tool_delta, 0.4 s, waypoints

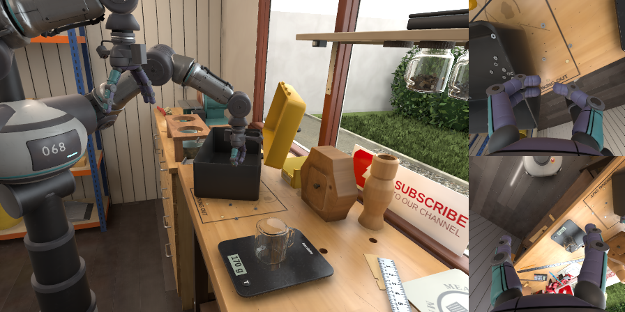R -183 105 510, 0 100 0, 46 0 89, 83, tips 0 -50 96, 8 49 97, -8 49 97. L 17 320 744, 0 100 0, -33 0 -94, 13, tips 0 12 84, 8 -12 85, -8 -12 84. Camera 462, 1 37 93, 100 -3 0

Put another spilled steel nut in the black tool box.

R500500500 L525554553500500500500i500500500m500500500
